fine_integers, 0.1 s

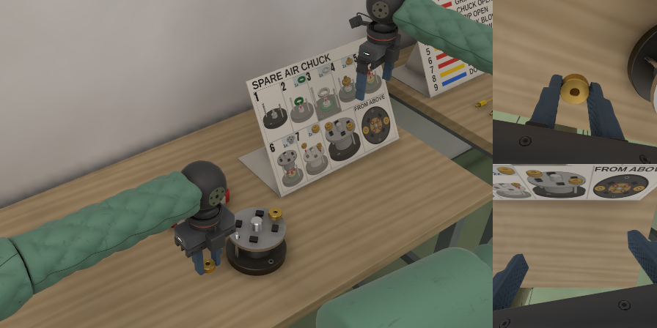R 532 -681 245, 0 0 -100, 0 -100 0, 110. L 532 -99 97, 0 1 -100, -19 -98 0, 29. Camera -40 418 986, 52 -57 -64, -75 -67 -1
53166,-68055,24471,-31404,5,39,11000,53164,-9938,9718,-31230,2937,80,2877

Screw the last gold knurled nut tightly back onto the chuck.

53185,-68054,24455,-31409,2,17,11000,53639,-13475,11472,-31119,-4154,44,1900
